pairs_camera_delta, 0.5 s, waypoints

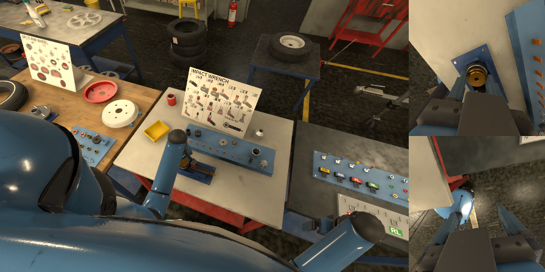R 440 371 655, -1 55 83, 94 29 -18, 94. L -109 132 875, -1 55 83, 83 -46 32, 45. Base. Camera 1708, 1 -55 -83

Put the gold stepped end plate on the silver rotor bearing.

R: position x=+0 y=+0 z=+0 rotation rx=+0.0 ry=-0.1 rz=+0.0 | L: position x=+0 y=+6 z=+7 grip=-10 | base forward=+0 left=+0 turn_left=+0.0
